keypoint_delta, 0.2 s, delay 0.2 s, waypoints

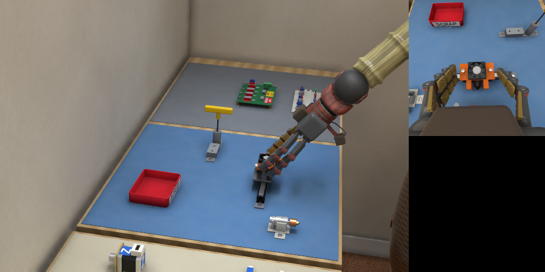R 202 767 1494, -61 78 12, 19 0 98, 94. Camera 844, 2 43 90, 100 -4 0

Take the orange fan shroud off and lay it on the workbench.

R500500500504499520496500480
